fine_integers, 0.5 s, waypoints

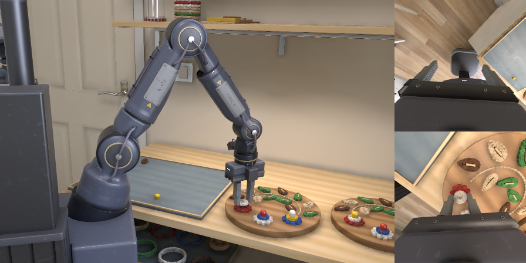R 73 -565 55, 0 0 -100, 25 -97 0, 33. L 431 112 291, 0 0 -100, 0 -100 0, 110. Base. Camera -940 -178 582, 93 -22 -28, -23 -97 2
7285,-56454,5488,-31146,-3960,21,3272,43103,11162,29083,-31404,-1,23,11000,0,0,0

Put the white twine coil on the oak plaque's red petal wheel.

7285,-56454,4488,-31177,-3965,-38,2486,43112,11205,29112,-31410,-2,10,11000,0,1,3
